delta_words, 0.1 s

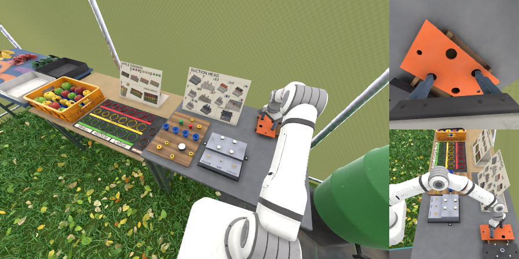R 486 695 646, 16 99 7, -37 0 93, 93. Base. Camera 737, 0 76 64, 100 0 0

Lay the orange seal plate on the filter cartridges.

R left 2 down 3 near 1 ccw 1 tipleft 1 B500500500
